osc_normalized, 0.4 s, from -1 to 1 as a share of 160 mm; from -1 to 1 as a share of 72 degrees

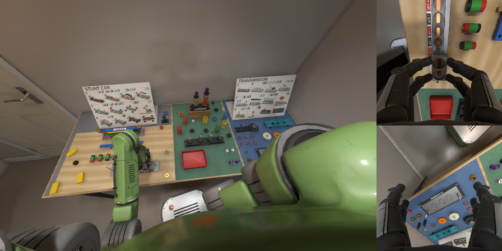R 110 -566 178, 0 0 -100, 68 73 0, 126, tips 18 -74 147, 18 74 147, -18 74 147, -18 -74 147. L 367 143 109, 1 0 -100, 98 -19 1, 25, tips 18 20 146, 18 -21 146, -18 -21 146, -18 20 146. Base. Camera 96 -21 792, 52 -16 -84, -29 -96 0

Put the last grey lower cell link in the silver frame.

[0.004, -0.001, -0.001, 0.000, 0.000, 0.000, -1.00, 0.000, 0.000, 0.000, 0.000, 0.000, 0.000, 0.000, 0.000, 0.000, 0.000, 0.000, 0.000, -0.016, 0.010, -0.300, 0.000, 0.000, 0.000, 0.85, 0.000, -0.006, 0.000, 0.000, 0.006, 0.000, 0.000, 0.006, 0.000, 0.000, -0.006, 0.000, 0.000, 0.000, 0.000]
